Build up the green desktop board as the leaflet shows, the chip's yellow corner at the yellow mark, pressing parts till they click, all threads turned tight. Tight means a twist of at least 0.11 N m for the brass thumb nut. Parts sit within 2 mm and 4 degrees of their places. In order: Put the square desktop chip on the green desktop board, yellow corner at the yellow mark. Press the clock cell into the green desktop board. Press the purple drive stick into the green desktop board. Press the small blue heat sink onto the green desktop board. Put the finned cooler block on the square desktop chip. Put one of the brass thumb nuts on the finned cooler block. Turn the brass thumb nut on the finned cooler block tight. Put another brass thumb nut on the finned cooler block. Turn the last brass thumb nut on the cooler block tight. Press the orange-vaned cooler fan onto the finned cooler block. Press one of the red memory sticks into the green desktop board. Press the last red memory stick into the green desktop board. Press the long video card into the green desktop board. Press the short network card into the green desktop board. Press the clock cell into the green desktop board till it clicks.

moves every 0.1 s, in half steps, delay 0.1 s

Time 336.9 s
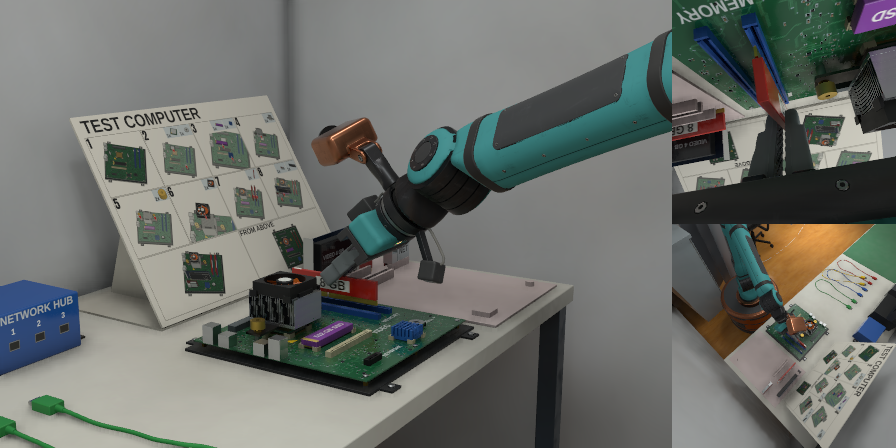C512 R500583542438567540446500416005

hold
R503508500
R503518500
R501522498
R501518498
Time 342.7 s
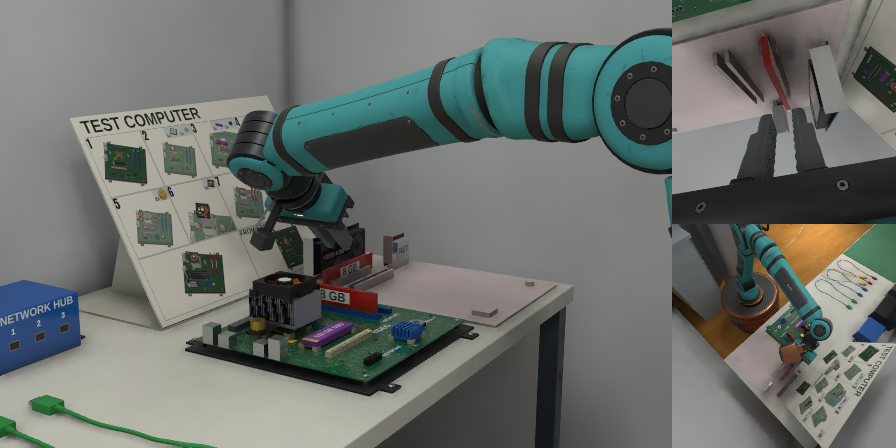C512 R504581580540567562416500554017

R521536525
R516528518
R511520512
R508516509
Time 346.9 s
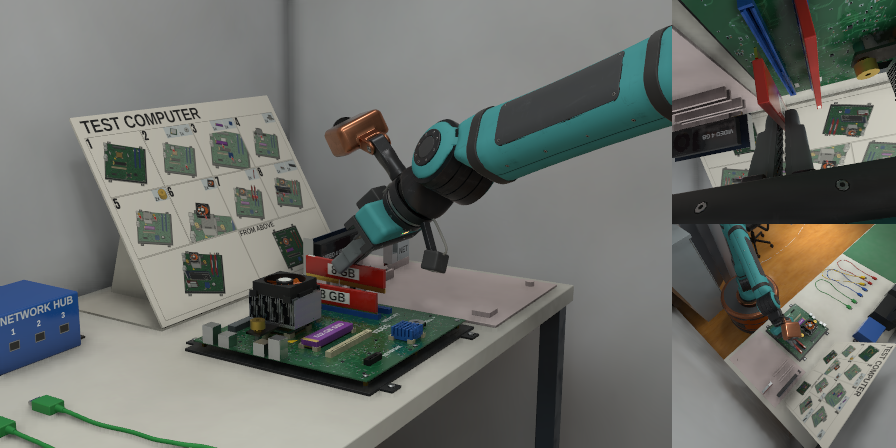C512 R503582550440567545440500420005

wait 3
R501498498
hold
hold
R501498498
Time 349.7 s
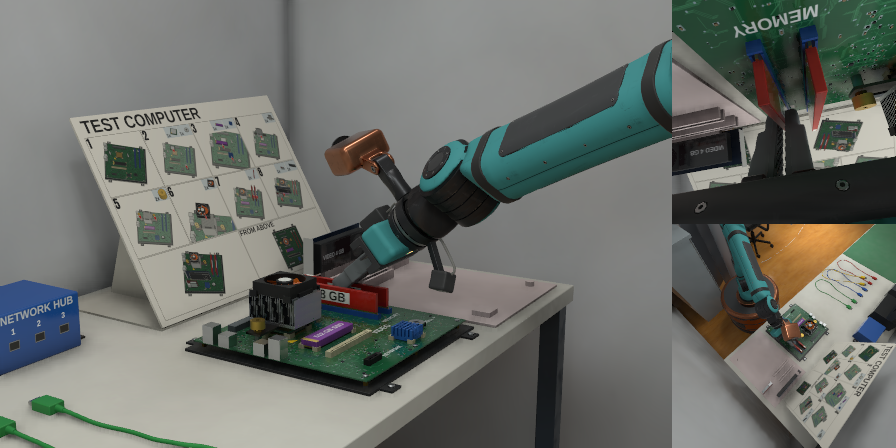C512 R503587548437566541446500416005

hold
R501492498498500499510
R501492498498500499509
R503496497
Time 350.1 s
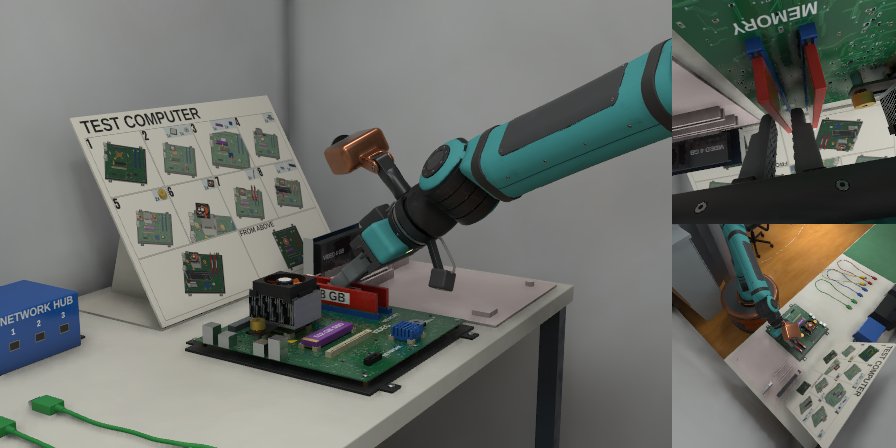C512 R503587548437567541446500416015

hold
R501490498
R501476498
R502468501500502500500
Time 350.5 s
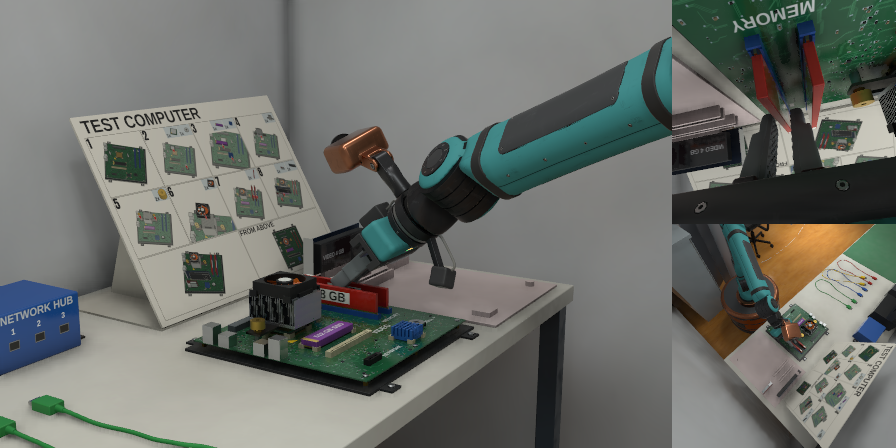C512 R503586548438567540446500416014

R501470506500506500500
R497478516500516500500
R495482525500526500500
R493482533500534500500
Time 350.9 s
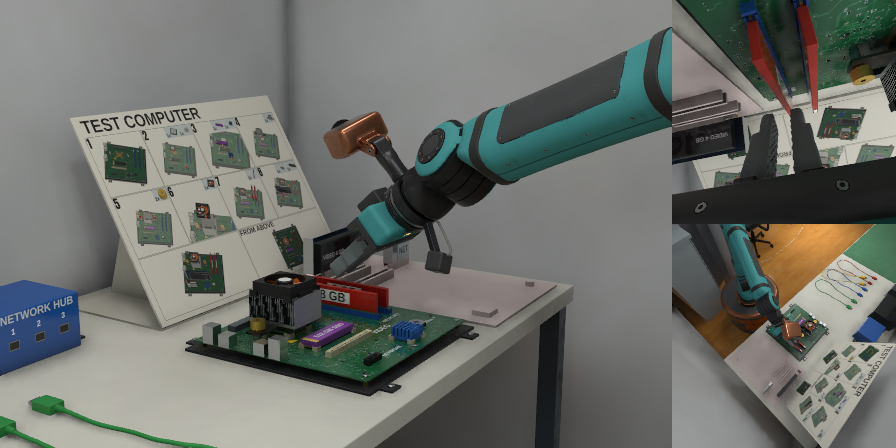C512 R503582550440567544441500419014

R492480538500540500500
R494482539501542498500
R494482539501544498500
R494482539502544501514
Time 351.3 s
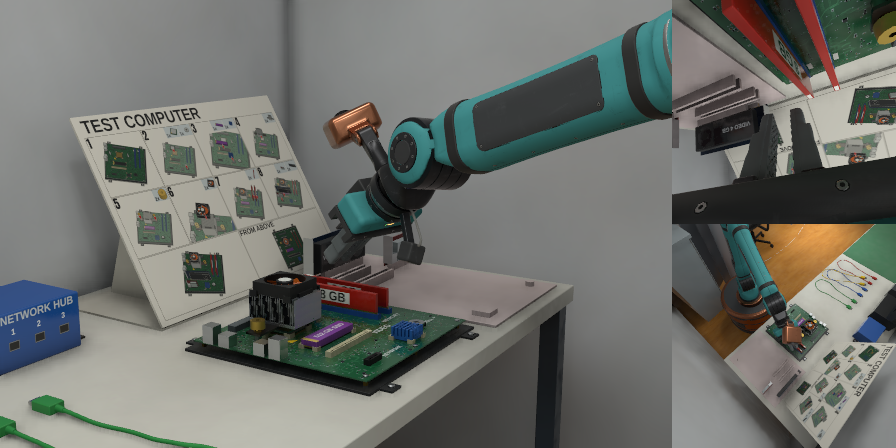C512 R502579557453568556423500436014

R494482542502544501500
R494484542500546500500
R494484542501546498500
R495484540501546498500
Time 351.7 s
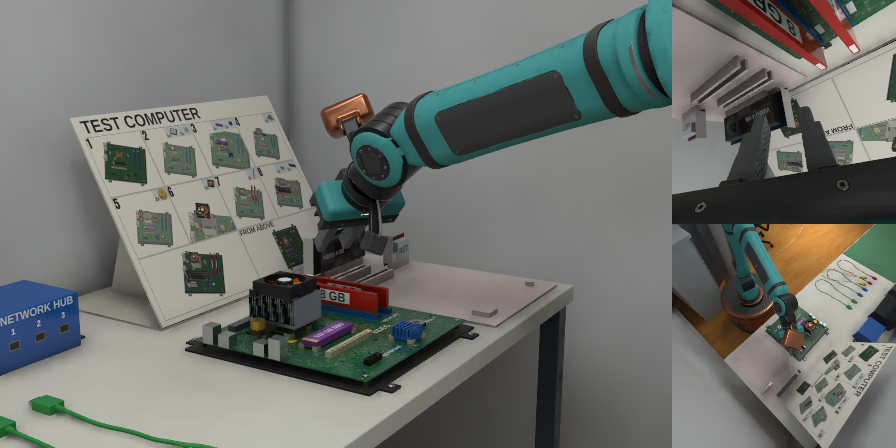C512 R500576564470568567409500459028

R497486539501546498500
R497484539500546500500
R497486539500546500500
R495488537500546500500
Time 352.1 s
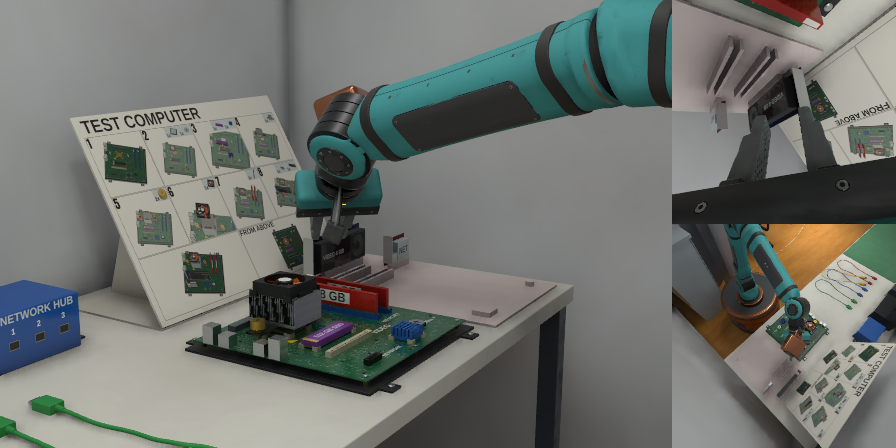C512 R499574572490568573401500487028

R496488536501546498500
R496490536501546498500
R496490536500546500500
R496492536500544500500
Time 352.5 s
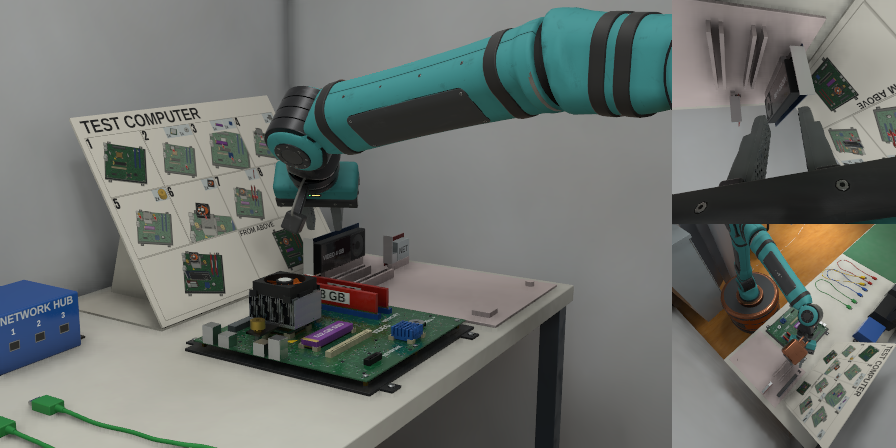C512 R498573578511568573401500516028

R496492536500544500500
R496494533500544500500
R497498529500540500500
R497502523500532500500
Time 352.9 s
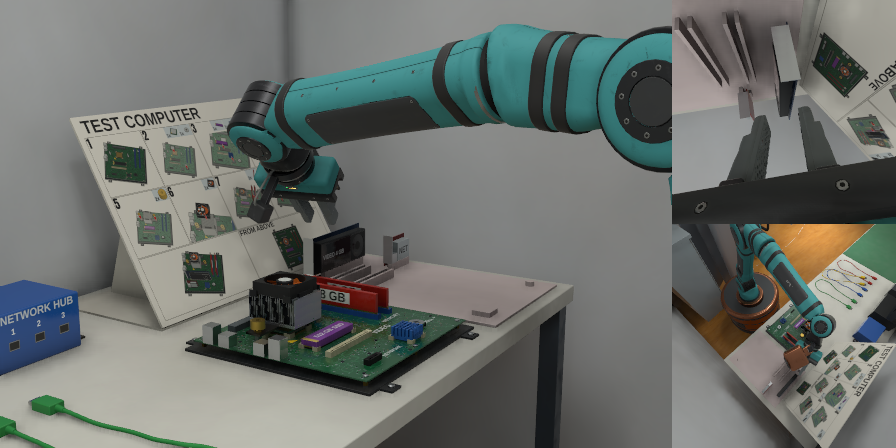C512 R497572585530568566409499542028

R500506516500522497500
R501506508500514497500
hold
hold
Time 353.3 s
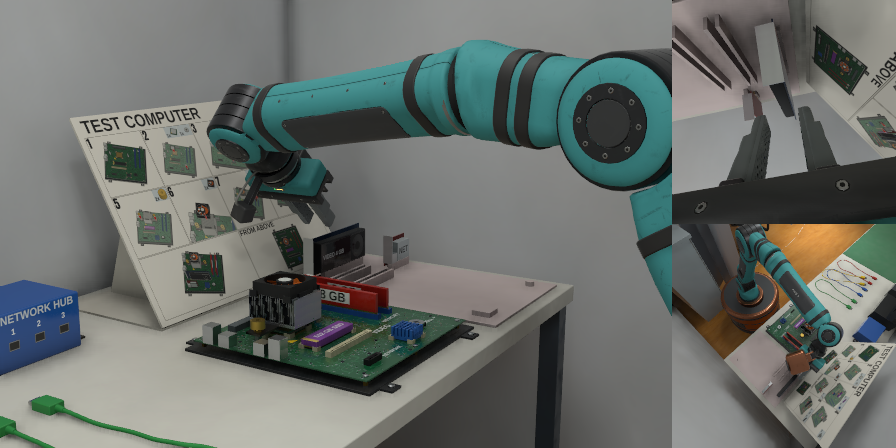C512 R496573588540568561416500554028

hold
hold
hold
R504496501
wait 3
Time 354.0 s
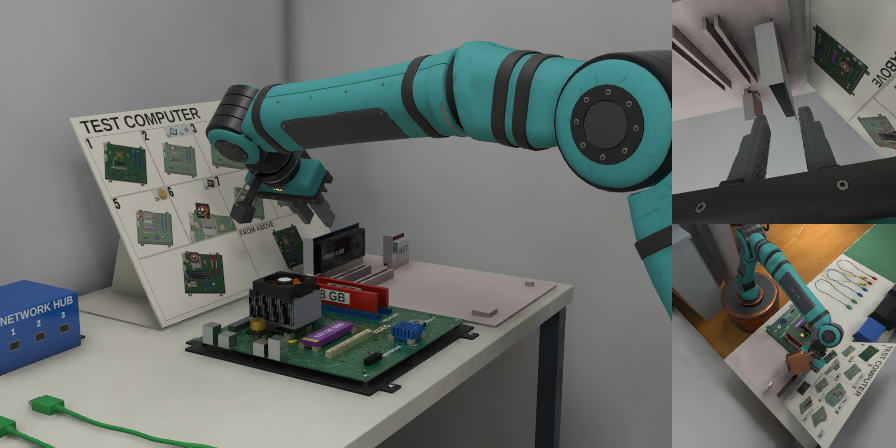C512 R496573588540568561416501554028

R506508508
R514520517
R521534528499502502500
R523540529
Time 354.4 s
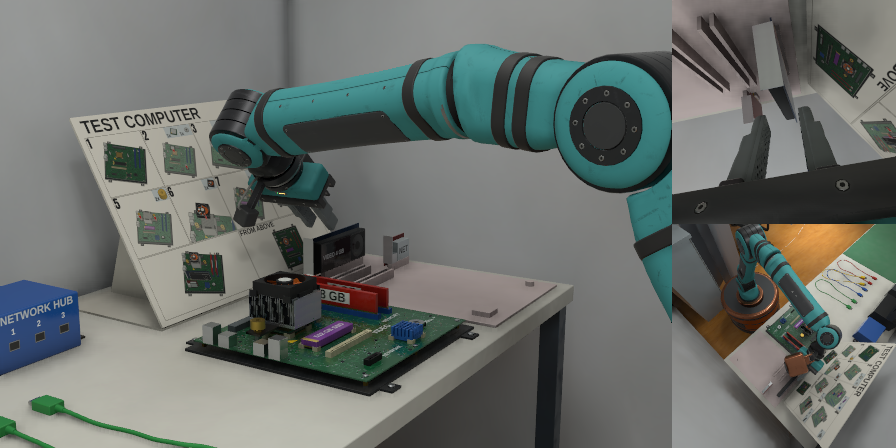C512 R497576590540568561416501554028

R521536525
R516528518
R511518512
R508514509
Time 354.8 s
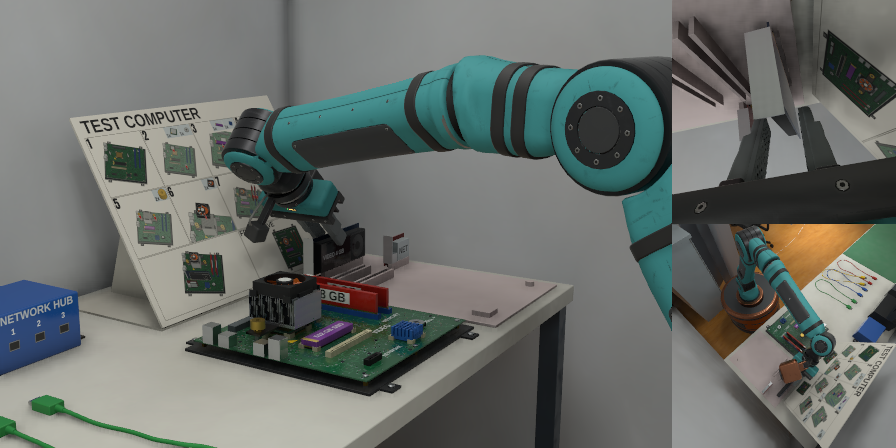C512 R500582594540569561416500555028

R506510505
hold
hold
hold
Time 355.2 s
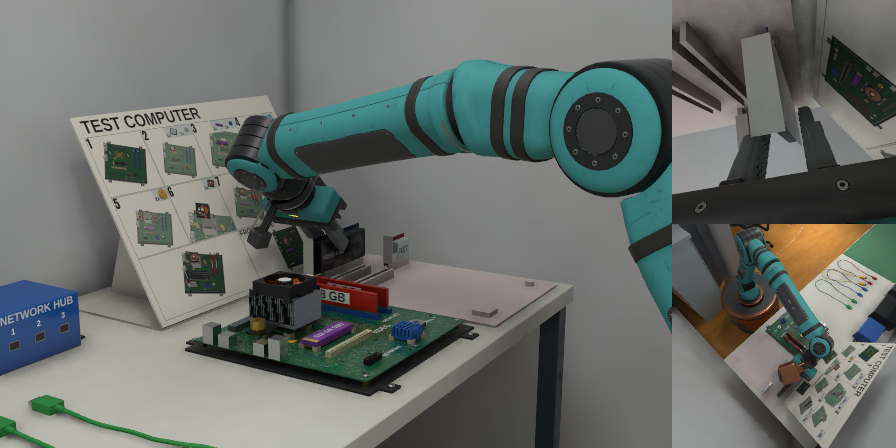C512 R501585595540569561416500555028

R501496498500500500472
hold
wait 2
R503494500
R503478500
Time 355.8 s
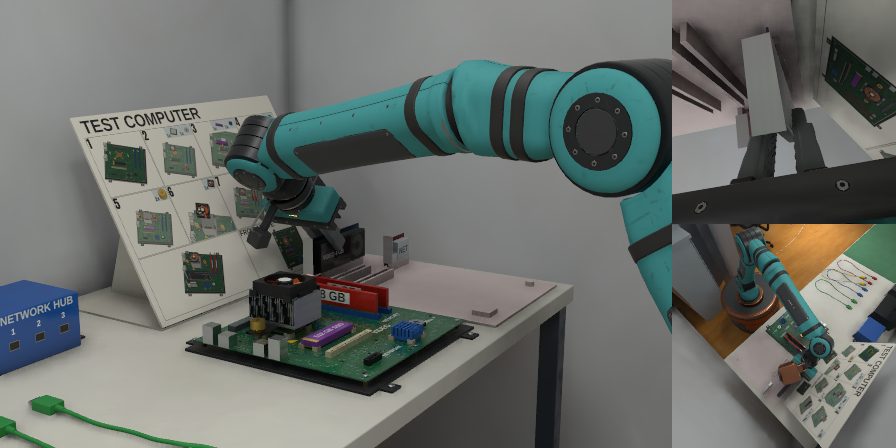C512 R501584595540569561416501555016

R503456497
R503438487502500501500
R504430473
R509430442
